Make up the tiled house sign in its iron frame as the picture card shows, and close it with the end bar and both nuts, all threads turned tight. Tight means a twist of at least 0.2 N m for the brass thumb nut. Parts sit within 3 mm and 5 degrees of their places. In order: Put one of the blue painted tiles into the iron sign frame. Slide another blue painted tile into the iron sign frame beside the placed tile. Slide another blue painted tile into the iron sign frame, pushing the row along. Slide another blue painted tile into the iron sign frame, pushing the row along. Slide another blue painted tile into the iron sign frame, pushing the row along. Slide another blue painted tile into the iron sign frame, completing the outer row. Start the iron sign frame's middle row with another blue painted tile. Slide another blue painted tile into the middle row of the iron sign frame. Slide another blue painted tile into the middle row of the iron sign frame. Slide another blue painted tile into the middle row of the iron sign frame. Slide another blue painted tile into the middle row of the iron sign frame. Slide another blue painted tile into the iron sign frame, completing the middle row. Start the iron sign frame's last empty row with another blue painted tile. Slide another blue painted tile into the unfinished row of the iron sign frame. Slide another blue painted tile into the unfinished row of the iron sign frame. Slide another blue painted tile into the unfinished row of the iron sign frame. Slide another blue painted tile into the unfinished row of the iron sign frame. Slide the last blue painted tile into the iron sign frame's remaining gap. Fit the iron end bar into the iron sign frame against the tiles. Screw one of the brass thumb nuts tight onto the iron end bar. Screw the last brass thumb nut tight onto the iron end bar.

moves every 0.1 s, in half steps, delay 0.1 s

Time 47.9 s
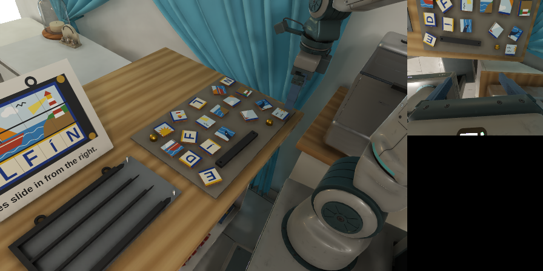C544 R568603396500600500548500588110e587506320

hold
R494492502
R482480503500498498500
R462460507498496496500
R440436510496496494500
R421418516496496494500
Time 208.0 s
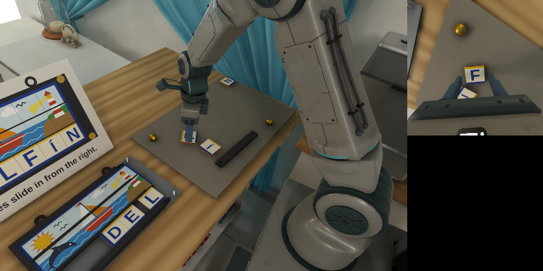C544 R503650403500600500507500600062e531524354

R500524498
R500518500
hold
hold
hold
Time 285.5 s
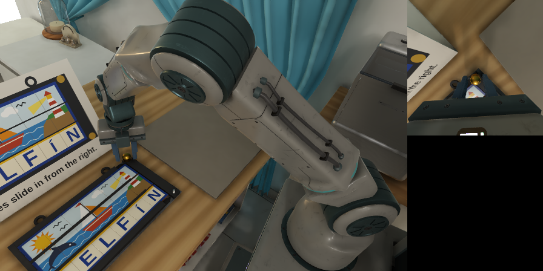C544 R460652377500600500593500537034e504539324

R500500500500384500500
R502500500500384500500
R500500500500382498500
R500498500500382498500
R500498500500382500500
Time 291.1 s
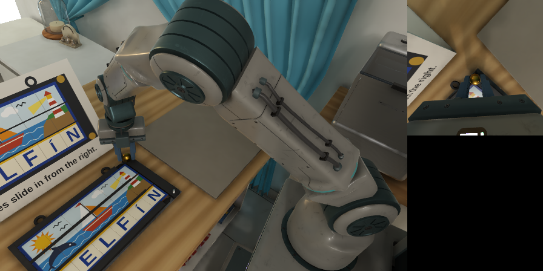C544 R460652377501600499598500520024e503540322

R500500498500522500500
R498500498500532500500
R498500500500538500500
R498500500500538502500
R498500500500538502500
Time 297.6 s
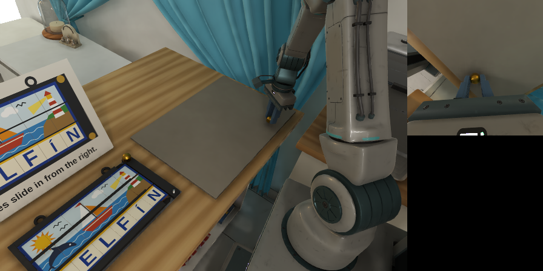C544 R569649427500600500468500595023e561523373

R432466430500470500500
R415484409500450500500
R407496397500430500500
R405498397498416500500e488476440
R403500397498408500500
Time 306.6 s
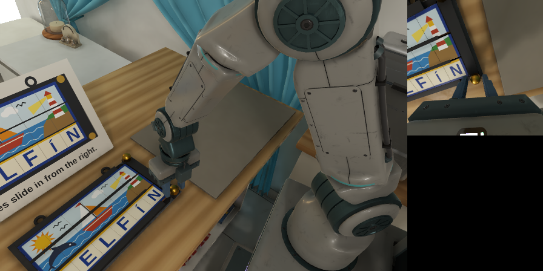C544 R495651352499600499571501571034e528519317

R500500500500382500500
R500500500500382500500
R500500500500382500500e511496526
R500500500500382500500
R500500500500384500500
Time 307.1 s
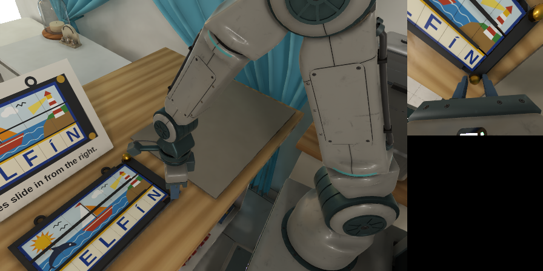C544 R495651352500600499472501596034e532517326

R500500500500384500500
R500500500500382500500
R500500500500382500500
R500500502500382500500
R500500500502382500500e509500520
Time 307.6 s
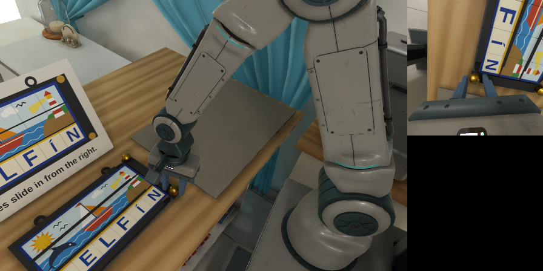C544 R495651352501600500402501522034e535516334

R500500500500384500500
R500500498500386500500
R500500502500406500500
R502500500500432500500
R500500500500464500500
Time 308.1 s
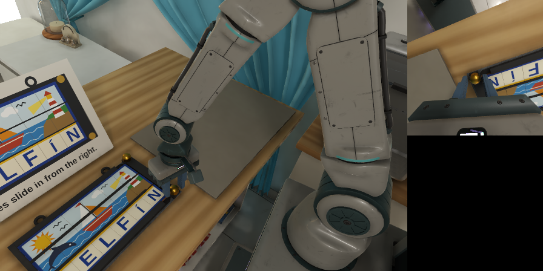C544 R495651352500600501426501433034e538516341

R500500500
hold
hold
R500500500500502500481
R500500502
R500500502500500500500
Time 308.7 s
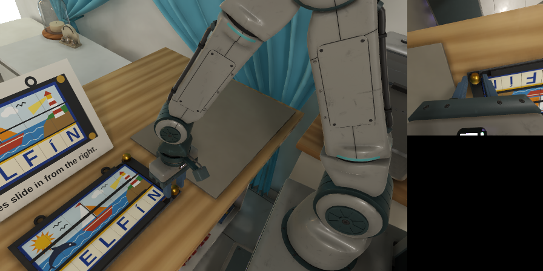C544 R495651352500600501433501426032e538516342

hold
R500500502500512500500
R500500502500534500500
R500500502500564500500
R500500502500594500500e489498472
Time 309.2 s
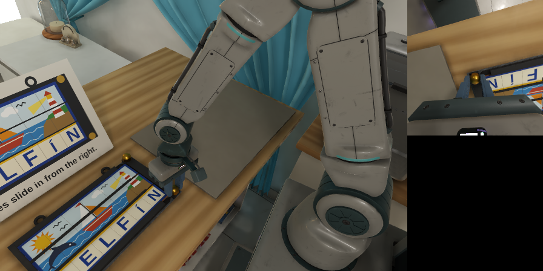C544 R495651352501600500422501437024e537516340

R500500502500612500500
R500500502500618500500
R500500502500618500500
R498500502502618500500
R498500502502618500500
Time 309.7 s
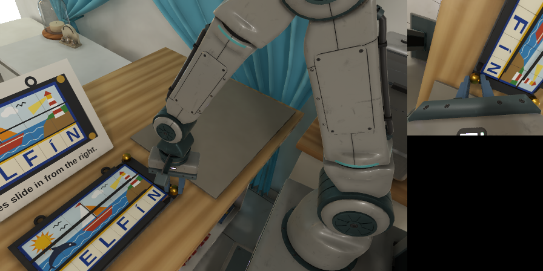C544 R495651352501600499403501522024e535516335

R498500502500618502500
R498500502500616502500e487502466
R496500502500616500500
R496500502502618500500
R496500502502618500500
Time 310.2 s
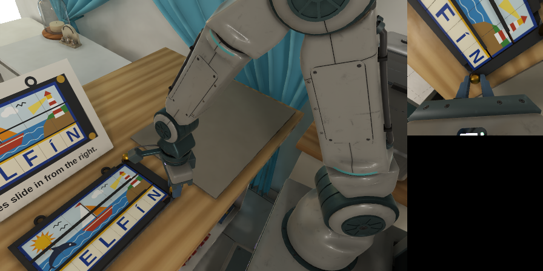C544 R495651352501600499482501598024e531517325

R496500504500618502500
R496500504500618502500
R496500504502618502500
R496500504502618502500e483512457
R496500504502618502500
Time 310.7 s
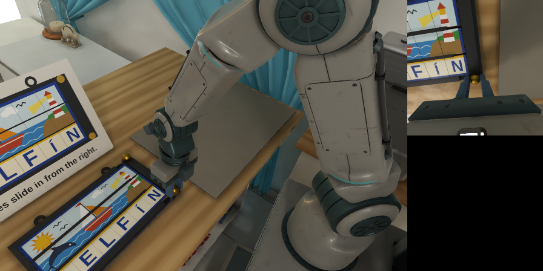C544 R495651351500600499570501571024e529518319

R498500506502618500500
R498500506502618500500
R498498506502618500500
R498498506502618502500e480524449
R498500504502618502500
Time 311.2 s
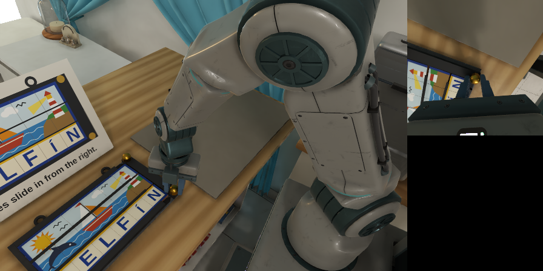C544 R495651351500600499596500473024e524522307

R500500504502616500500
R500500504502616500500
R500498504502608500500
R500498504502588500500
R500498504502558500510e487522472
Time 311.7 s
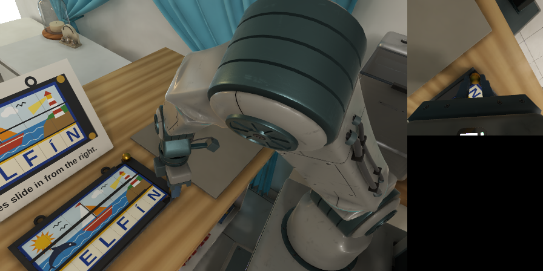C544 R495651352500600500519500402024e518531294

R500498502502528500500
hold
R502500500500500500500
R502500502500486500500
R500502500500464500500
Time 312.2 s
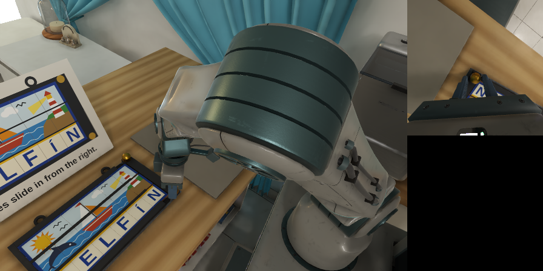C544 R495651352500600500501500400034e517532292

R500500500500436500500
R500500500500408500500
R500500500500388500500e519472543
R500500500500382500500
R500500500500382498500
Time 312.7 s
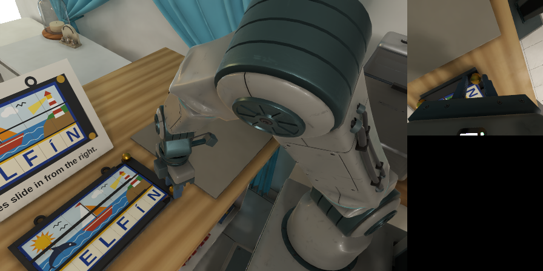C544 R495651352499600500568501427034e521525302

R502500500500382498500
R500500500500382500500
R500498500500382500500
R500498500500382500500
R500500500500382500500e515488534
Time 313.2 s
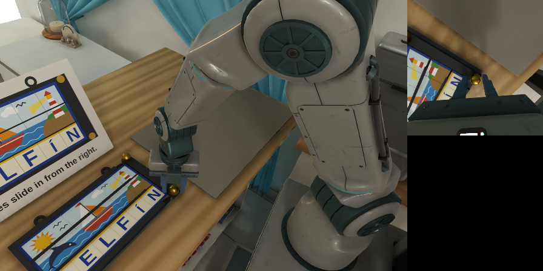C544 R495651352500600500599500514034e526521312

R500500500500384500500
R500500500500384498500
R500500500500382498500
R500500500500382500500
R500500500500382500500
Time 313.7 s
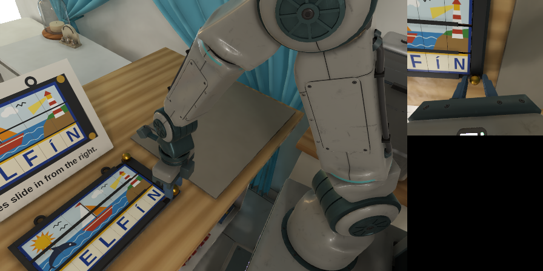C544 R495651352500600499525500597034e530518323

R502500500500382500500
R500500500500382500500
R500500500500384500500e509498524
R500500500500384500500
R500500500500382500500
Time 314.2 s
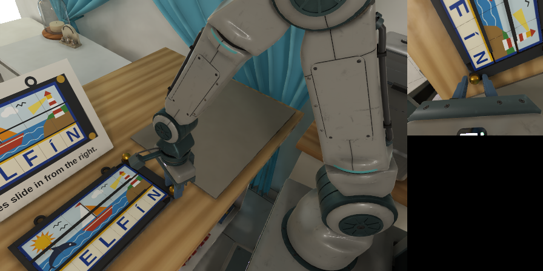C544 R495651352500600500435501576034e533517330

R502500502500382500500
R500500500500382500500
R500500500500382500500
R500500500500382500500
R500500500500396500500e507500518
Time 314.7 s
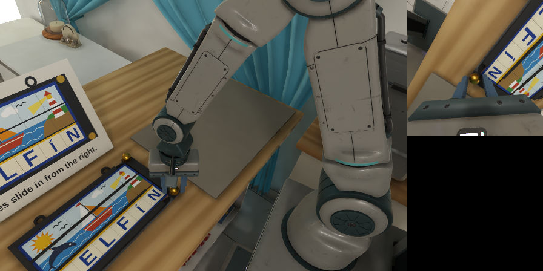C544 R495651352501600500402501479034e536516338

R500500500500420500500
R500500500500448500500
hold
R500500500500494500500
hold
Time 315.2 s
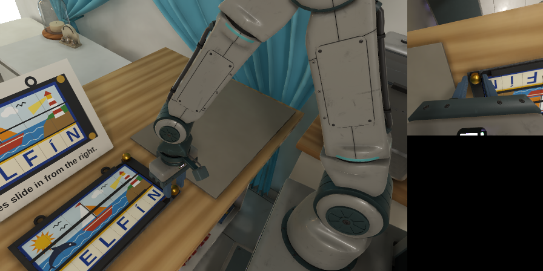C544 R495651352501600500433501426034e538517342

hold
R500500500500502500481
hold
hold
hold
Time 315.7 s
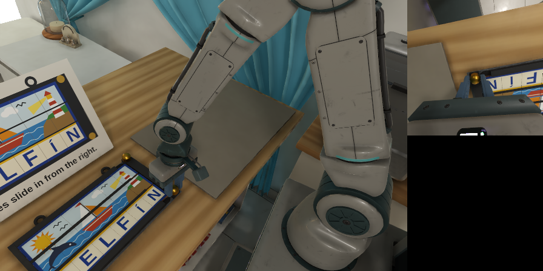C544 R495651352501600500433501426024e537517341

R500500500500512500500
R500500500500534500500
R500500500500564500500
R500500500500594500500
R500500500500610500500
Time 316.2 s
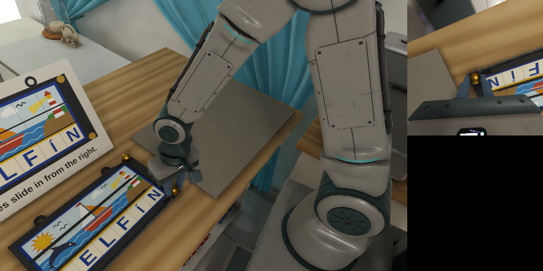C544 R495651352501600500417501444024e537516340

R500500500500616502500
R500500500500618502500
R498500500500618500500
R498500500500616500500e485502466
R498500500500616500500
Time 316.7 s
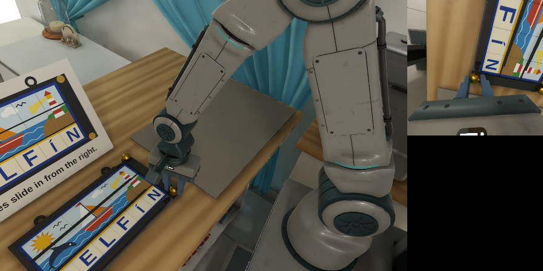C544 R495651352501600500410501543024e534516333

R498500500500618500500
R496500500500618502500
R496500500500616502500
R496500502500616500500
R496500502500618500500e485508462
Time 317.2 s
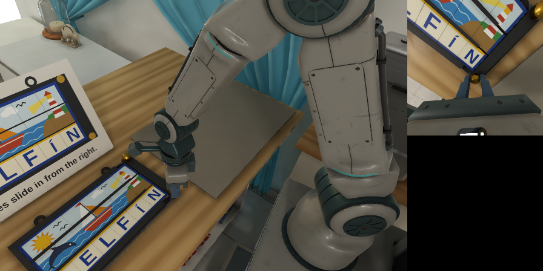C544 R495652352500600499493501600024e531517325

R496500502500618502500
R496500502502616502500
R496500504502616502500
R496500504502618502500
R496500504500618500500e479514455
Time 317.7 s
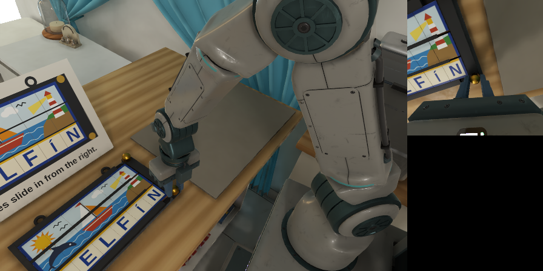C544 R495652351500600499583500555024e527519316

R498500504500618500500
R498500504502616500500
R498500504502616500500
R498500504502618502500e478526449
R500500504502618502500
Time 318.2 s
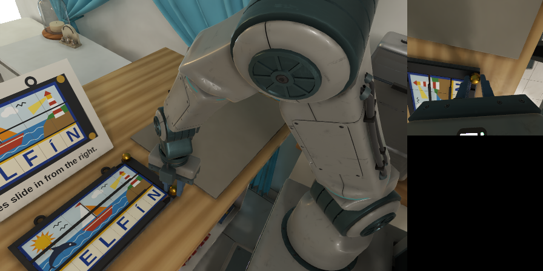C544 R495652351500600499583500445024e521525302

R500498504502618500500
R500498504502606500500
R500498502502586500500
R500498502500558500510
R500498502500528500500
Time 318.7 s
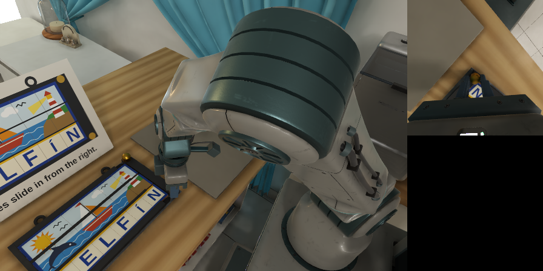C544 R495652352500600500513500401024e517531293

hold
hold
R502502500502486500500e500500498
R502502500500464500500
R500500500500436500500
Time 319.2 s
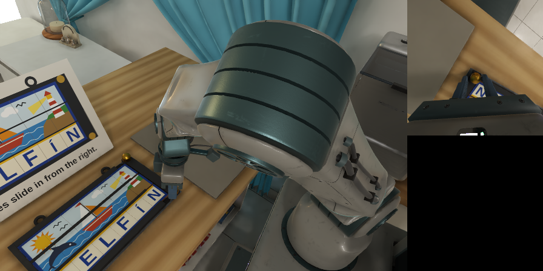C544 R495652352500600501507501400034e517532293

R500500502500408500500
R500500500500390500500
R500500500500382500500e523472545
R500498500500382500500
R502500500500382498500
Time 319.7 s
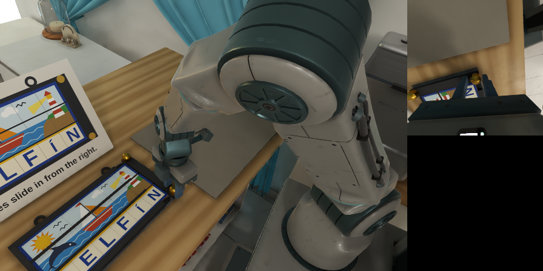C544 R495652352499600500576501435034e521525302

R500500500500382498500
R500500500500382500500
R500498500500382500500
R502500500500382500500e515488536
R500500500500382500500
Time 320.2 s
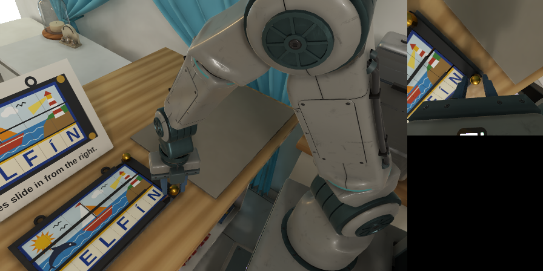C544 R495652352500600500594501535034e526520314

R500500500500382500500
R500500502500382500500
R500500500500382498500
R500500500502384500500
R500500500500384500500
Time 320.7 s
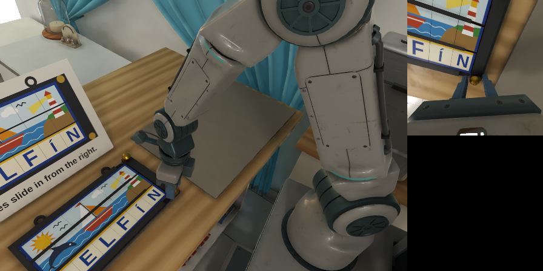C544 R495652352500600499503501600034e531517325

R502500500500382500500
R500498500500382500500e509496524
R500500500500382500500
R500500500500382500500
R500500500500382500500
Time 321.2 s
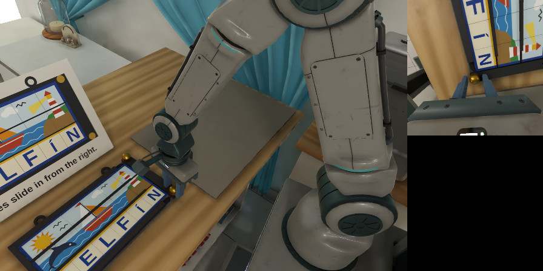C544 R495652352500600500414501551034e534516333

R500500500500384500500
R500500500502384500500
R500500500502382500500
R502500500500394500500e509502520
R500500500500418500500
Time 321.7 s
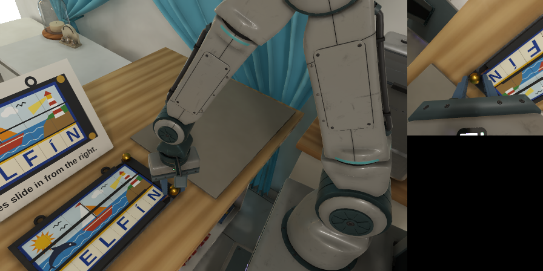C544 R495652352500600501409501459034e536516339

R500500500500450500500
R500500500500478500500
hold
hold
hold
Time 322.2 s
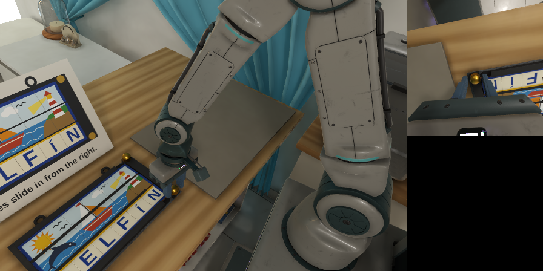C544 R495652352500600501433501425034e537517341

R500500500500500500481
hold
hold
hold
R500498502500514500500
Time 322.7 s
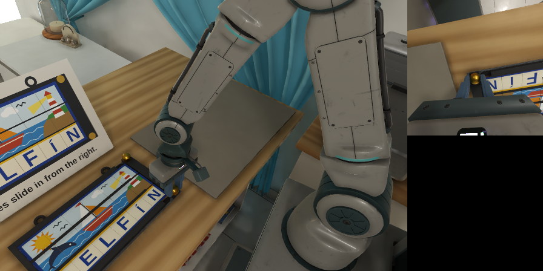C544 R495652352500600501434501425024e537517341

R500498502500536500500
R500498500500564500500
R500500500500592500500
R500500500500610500500
R500500500500616500500
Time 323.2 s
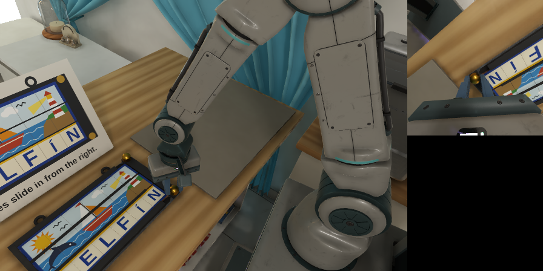C544 R495652352500600500405500470023e536517339

R500500500500618500500
R498500500500618500500
R498500500500616500500e487502466
R498500500500616500500
R496500500500618502500
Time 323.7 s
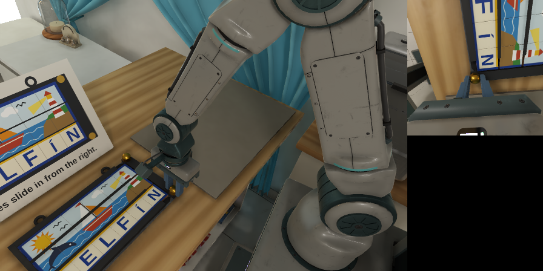C544 R495652352501600500435501576023e533517330

R496500500500618502500
R496500500500618502500
R496500502500616500500
R496500502500616500500e483508461
R496500502502618502500
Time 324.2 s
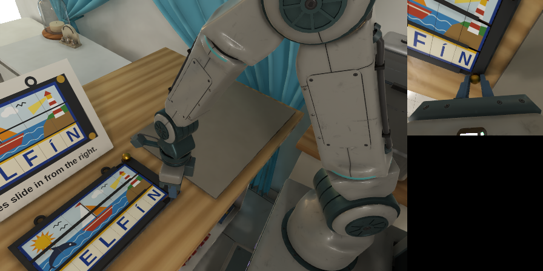C544 R496652352501600499524501597023e530518324

R496500504502618502500
R496498504500618502500
R496498504500618502500
R498500504502616500500e479516453
R498500504502616500500
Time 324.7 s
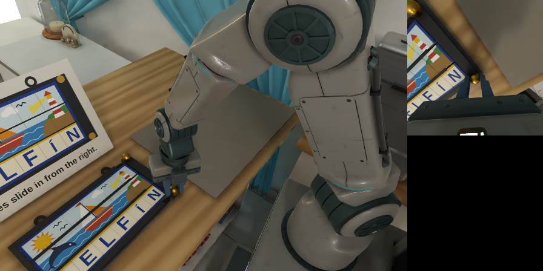C544 R495652351500600499597500526023e526520314

R498498504502618500500
R500498504502618502500
R500498504502618502500e478526449
R502498504500618500500
R502500504500618500500
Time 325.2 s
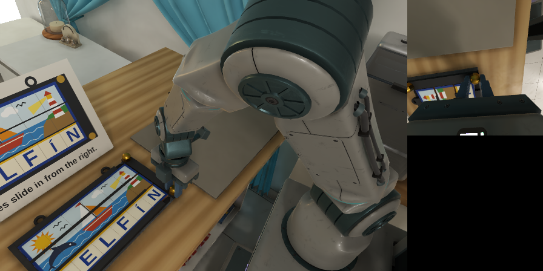C544 R495652352499600500570500428023e521525302

R502498504502606500500
R502498502502586500500
R502498502502558500511e489524470
R502498502500528500500
hold
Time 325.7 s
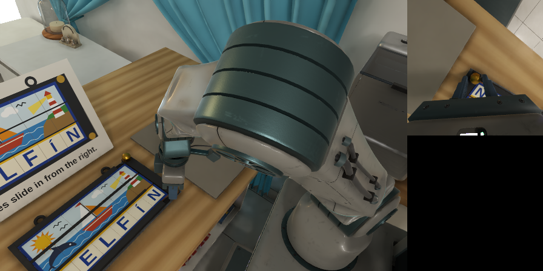C544 R495652352500600501501501400034e516532292

hold
R502502500500486498500
R502502500500464498500
R500500500500436500500
R500498500500408500500
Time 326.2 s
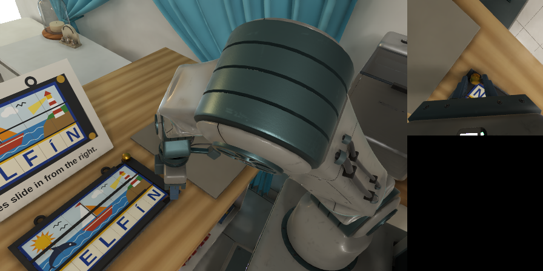C544 R495652352500600500517500401034e516532293

R500500500500390500500
R500500500500382500500e521472545
R500500500500382500500
R500500500500382500500
R500500502500382500500
